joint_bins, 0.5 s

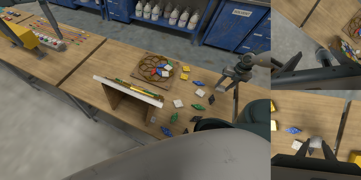R joints 72 94 -107 90 -88 55 42, 339 -729 77, -1 0 -100, -74 -67 0, 53. L joints 113 33 -96 92 -71 96 -121, 621 174 470, 0 0 -100, 0 -100 0, 128. Torso joints 863. Base. Head -20 57. Camera 120 -27 735, 51 -19 -84, -34 -94 0

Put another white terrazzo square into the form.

141 87 130 111 125 141 174 86 128 128 128 129 128 128 129 255 128 128 128 128 128 128
